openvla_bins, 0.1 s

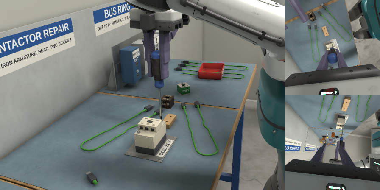R 41 -162 916, -37 74 -56, 89 11 -43, 55. L 42 -59 797, 7 92 39, 80 18 -57, 29. Base. Camera 478, -7 -91 -40

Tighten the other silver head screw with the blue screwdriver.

128 128 128 128 128 128 109 127 128 128 131 167 145 0 128 128 128
